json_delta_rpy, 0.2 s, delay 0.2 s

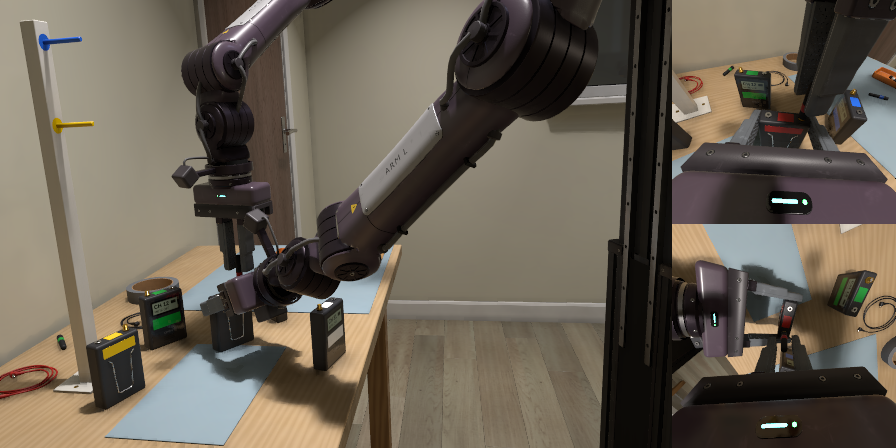R 487 -153 909, 0 0 -100, 84 -54 0, 21. L 506 -141 854, 59 -70 -40, -76 -65 1, 65. Base. Camera 400 689 1145, -7 -97 -22, -99 9 -6

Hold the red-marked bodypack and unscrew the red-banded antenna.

{"right": {"rotation": {"roll": -0.2, "pitch": 0.1, "yaw": -22.1}}, "left": {"grip": 0.50}}
